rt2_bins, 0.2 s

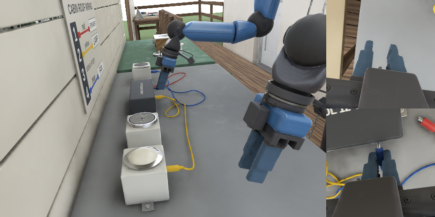R 547 -213 53, 34 0 -94, 1 -100 0, 11. L 429 421 98, 34 0 -94, 1 -100 0, 26. Base. Camera 590 772 383, -4 -91 -40, -99 8 -8

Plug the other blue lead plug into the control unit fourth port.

0 135 128 128 128 128 128 255 128 128 128 128 128 128 184 128 128 128
